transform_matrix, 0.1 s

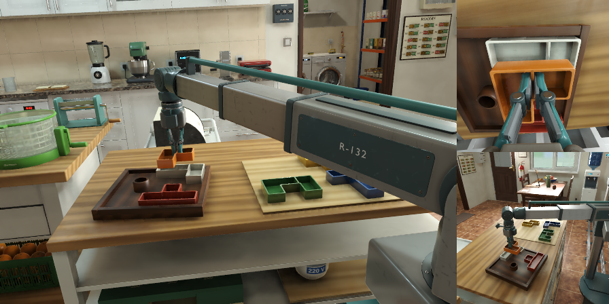R 461 -736 107, -1 0 -100, -99 12 1, 3. Base. Camera 403 307 453, -9 -94 -33, -99 12 -5
matrix: -0.123 -0.992 -0.008 0.461 -0.992 0.123 -0.005 -0.736 0.006 0.007 -1.000 0.107; gripper: 0.003
base: 0.000 0.000 0.000

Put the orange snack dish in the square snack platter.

matrix: -0.132 -0.991 0.000 0.540 -0.991 0.132 -0.002 -0.759 0.002 -0.001 -1.000 0.105; gripper: 0.000
